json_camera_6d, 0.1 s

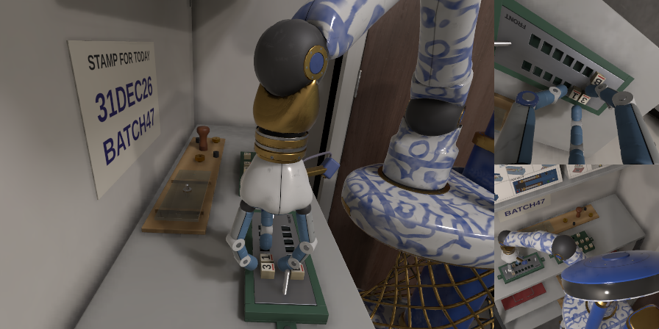R 28 123 378, -6 91 40, 1 41 -91, 33, tips 0 -25 147, 21 12 147, -22 12 147. Base. Camera 307, 5 -91 -40
{"arm": {"position": [0.028, 0.123, 0.378], "rotation": [0.998, 0.052, 0.034, 0.010, 0.405, -0.914], "gripper": 0.033, "thumb": [0.000, -0.025, 0.147], "index": [0.021, 0.012, 0.147], "middle": [-0.022, 0.012, 0.147]}, "base": [0.000, 0.000, 0.000]}

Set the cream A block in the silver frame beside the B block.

{"arm": {"position": [0.028, 0.122, 0.377], "rotation": [0.998, 0.052, 0.034, 0.010, 0.405, -0.914], "gripper": 0.034, "thumb": [0.000, -0.025, 0.147], "index": [0.021, 0.012, 0.147], "middle": [-0.022, 0.012, 0.147]}, "base": [0.000, 0.000, 0.000]}
